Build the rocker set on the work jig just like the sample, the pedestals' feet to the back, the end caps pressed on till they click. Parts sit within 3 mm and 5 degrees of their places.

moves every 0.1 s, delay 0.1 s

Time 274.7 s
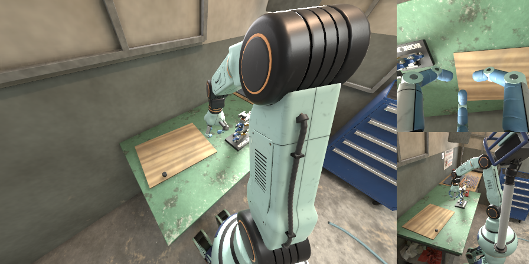C547 R517629372502600502400502505040t500472633i524514632m476513633e529516301 E463547

R451524474
R452526474
R452527474
R452528475
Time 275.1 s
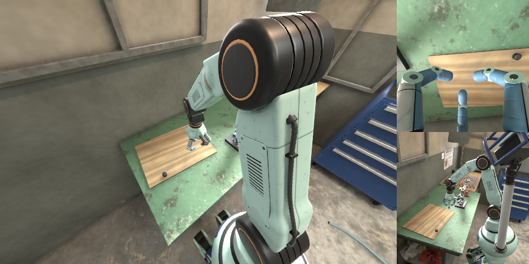C547 R495639360502600501400502505040t500472633i524514632m476513633e522518301 E463547

R452529475
R453529475
R453529475
R454528477
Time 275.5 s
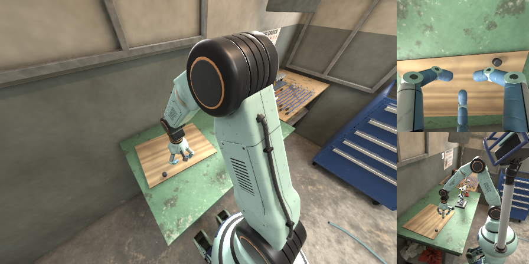C547 R474652349502600501400502505040t500472633i524514632m476513633e511524305 E463547

R456527477499500501500
R466521482
R477515488
R488508494
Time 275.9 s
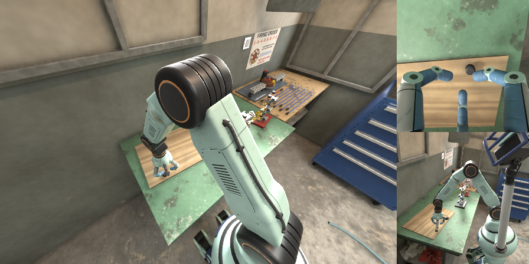C547 R456663339502600501400501505040t500472633i524514632m476513633e498531307 E463547

hold
hold
hold
R501511502500499501500
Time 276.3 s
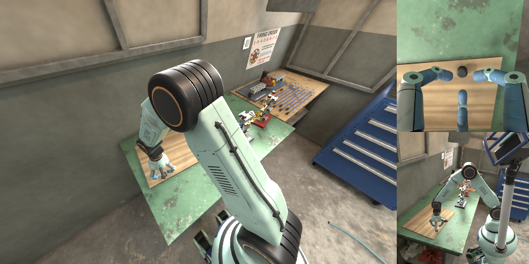C547 R453665337501600500400501505040t500472633i524514632m476513633e495533307 E463547

R501521502
R501523501499500501500
R500519501
R500511500
